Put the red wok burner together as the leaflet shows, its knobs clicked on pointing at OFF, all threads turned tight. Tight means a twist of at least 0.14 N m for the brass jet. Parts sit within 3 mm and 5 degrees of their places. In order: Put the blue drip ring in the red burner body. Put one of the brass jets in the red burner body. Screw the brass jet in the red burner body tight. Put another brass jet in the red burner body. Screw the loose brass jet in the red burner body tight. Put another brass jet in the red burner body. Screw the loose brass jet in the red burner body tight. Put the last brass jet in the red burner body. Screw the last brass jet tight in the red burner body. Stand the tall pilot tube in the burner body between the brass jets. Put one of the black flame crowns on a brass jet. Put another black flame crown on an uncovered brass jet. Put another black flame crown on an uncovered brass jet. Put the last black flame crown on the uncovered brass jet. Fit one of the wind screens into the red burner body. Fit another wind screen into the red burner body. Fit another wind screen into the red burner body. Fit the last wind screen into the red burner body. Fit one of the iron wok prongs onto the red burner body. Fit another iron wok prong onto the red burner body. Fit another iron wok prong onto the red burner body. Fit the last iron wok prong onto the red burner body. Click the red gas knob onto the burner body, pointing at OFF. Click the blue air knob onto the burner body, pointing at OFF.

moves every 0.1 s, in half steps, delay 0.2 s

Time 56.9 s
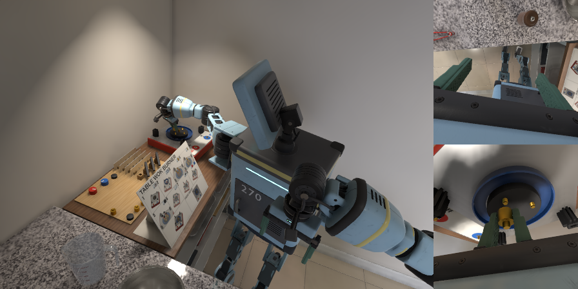C533 R456704605531591527433501574024e507650555 L558637348500600501422499563110e626606320

hold
R500506500
R500514500
R500518500
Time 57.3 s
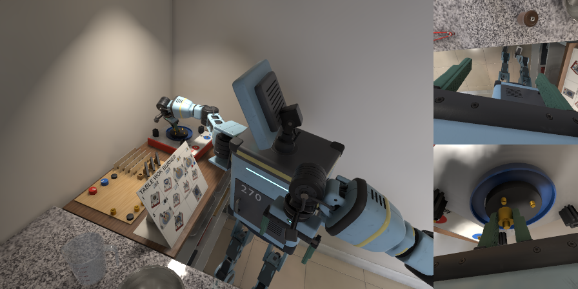C533 R456704605531591527433500574024e507650555 L558637348500600501422499563110e626606320

R499518498
R499516498
R500514500
R500514500
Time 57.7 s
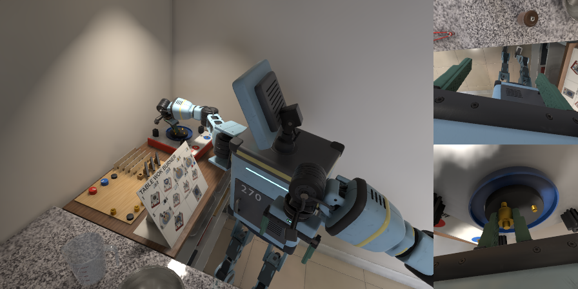C533 R456708604531591527433501574024e507652555 L558637348500600501422499563110e626606320

R500512500
R500506500
hold
hold
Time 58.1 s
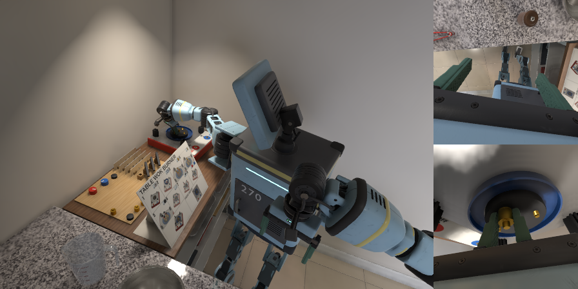C533 R456711605531591527433501574024e507653555 L558637348500600501422499563110e626606320

R500502500500500500510
hold
hold
hold
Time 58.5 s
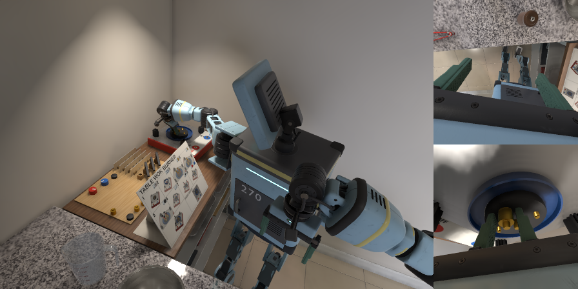C533 R456711604531591527433501574034e507653555 L558637348500600501422499563110e626606320

R500500500494500507500
R499500498484500518500
R499500498478500525500
R500498500475500528500e529520503
R497498499475500528500
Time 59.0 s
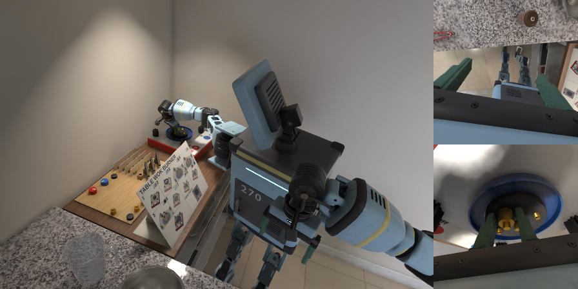C533 R456711604523595520433501574034e511654555 L558637348500600501422499563110e626606320

R497498499475500528500
R499498498480476519500
R500500500491436508500
R500500500499406503500e503498501
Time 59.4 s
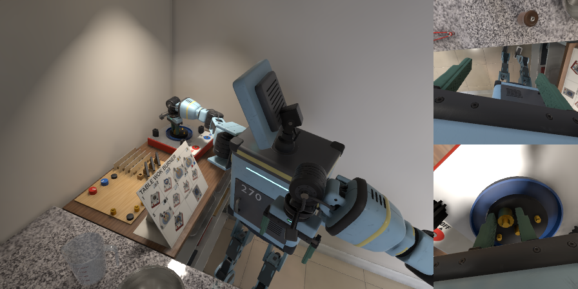C533 R456711604502600502431500572034e515657556 L558637348500600501422499563110e626606320

R500500500502398499500
R500500500501398497500
R500500500499396498500e497496499
R500500500500396500500
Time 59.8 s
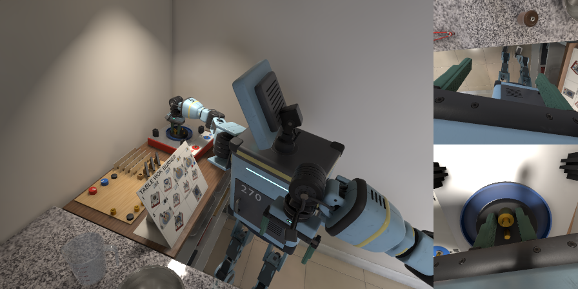C533 R455711604500600500401500512034e515655556 L558637348500600501422499563110e626606320

R500500500500396500500
R500500500502420499500
R500500500500462500500
hold
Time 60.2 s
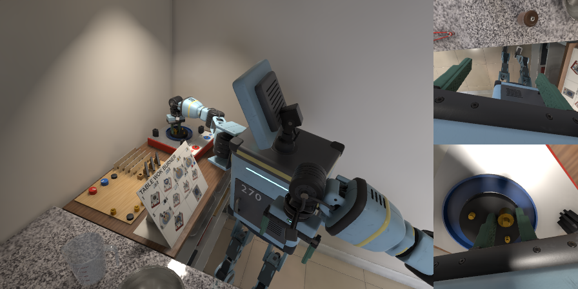C533 R456711604500600499420499440034e515654556 L558637348500600501422499563110e626606320

hold
hold
R500500500500500500482
hold
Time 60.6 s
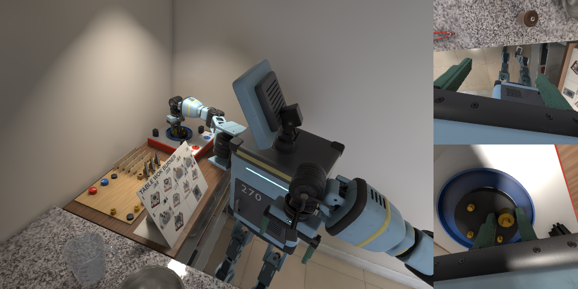C533 R456711604500600499426499433034e515654556 L558637348500600501422499563110e626606320

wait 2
R500502500
R500504500500500500492
R500506500500526500500
R500506500500574500500e499512498
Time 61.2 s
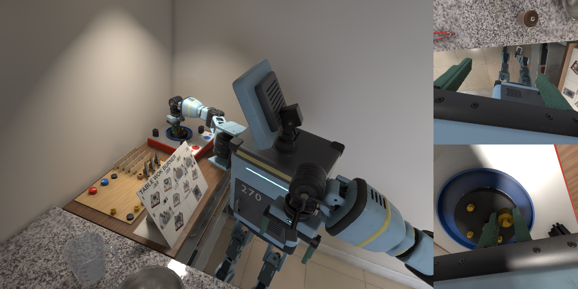C533 R455711604500600499426499433024e515654556 L558637348500600501422499563110e626606320

R500506500500608500500
R500506500500618500500
R500504500500618500500e500512500
R500504500498618501500
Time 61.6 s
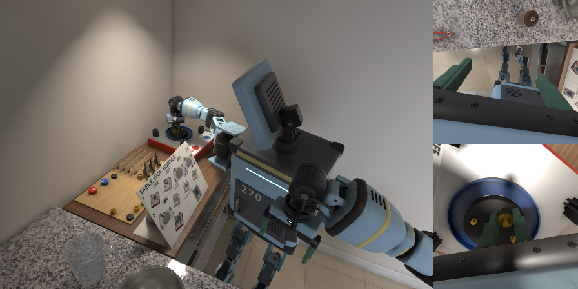C533 R455711604500600500400500495024e515655556 L558637348500600501422499563110e626606320

R500504500498620501500
R500504500500620500500e500516496
R500504500501618502500
R500504500499618503500
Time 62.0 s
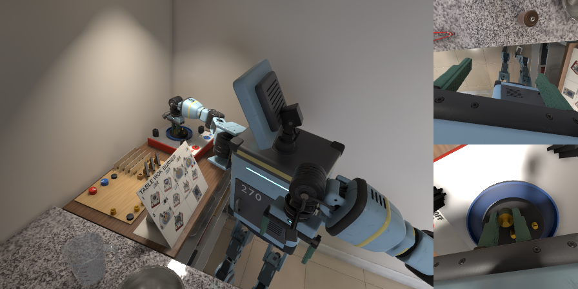C533 R455711604500600500433500575024e515658555 L558637348500600501422499563110e626606320

R500504500501618502500e499514498
R500504500500620500500
R500504500498620501500
R500504500501620502500e497516497
